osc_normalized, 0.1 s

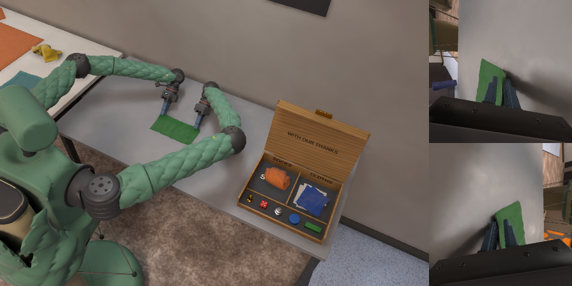R 786 -251 824, -72 4 -69, -69 3 72, 15. L 793 -46 825, -72 3 -70, 69 -3 -72, 15. Base. Camera -353 -814 2258, 58 23 -78, 42 -91 4

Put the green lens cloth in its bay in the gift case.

[0.009, 0.002, 0.000, 0.000, 0.000, 0.000, 0.73, 0.010, -0.002, 0.002, 0.000, 0.000, 0.000, 0.73, 0.000, 0.000, 0.000]
